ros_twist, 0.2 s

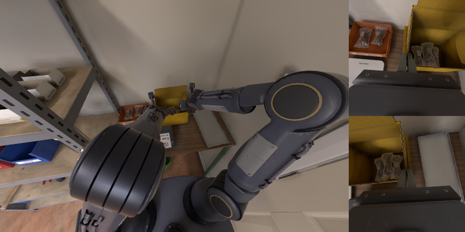R 512 -183 1014, 59 -2 -81, -3 -100 0, 2. L 514 -1 1015, 72 -2 -69, -2 -100 1, 2. Base. Head -11 50. Camera 48 -16 1524, 62 -12 -77, -19 -98 0

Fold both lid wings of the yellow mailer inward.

right_twist: {linear: {x: 0.002, y: 0.001, z: -0.002}, angular: {x: 0.00, y: 0.00, z: 0.00}}
right_gripper: {position: 0.013}
left_twist: {linear: {x: 0.000, y: 0.000, z: 0.000}, angular: {x: 0.00, y: 0.00, z: 0.00}}
left_gripper: {position: 0.004}
cmd_vel: {linear: {x: 0.000, y: 0.000}, angular: {z: 0.00}}
head: {pan: 0.00, tilt: 0.00}
